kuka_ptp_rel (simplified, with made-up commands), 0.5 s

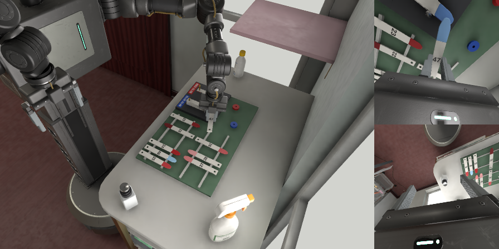R joints 133 28 -94 138 -70 37 -154, 340 -160 404, 0 0 -100, 0 100 0, 110. L joints 92 40 -117 93 -64 -1 82, 530 336 89, 1 0 -100, 87 49 1, 20. Torso joints 901. Base. Camera 908 -328 952, -39 51 -77, 78 63 2

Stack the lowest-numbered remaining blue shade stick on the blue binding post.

R: PTP_REL {A1 -0.21, A2 -0.06, A3 0.11, A4 0.05, A5 -0.09, A6 -0.14, A7 0.09}
L: PTP_REL {A1 3.27, A2 8.85, A3 -5.71, A4 12.16, A5 3.12, A6 -3.83, A7 -53.18}
L: GRIP(14.4)
SET_torso({t1 0.8})
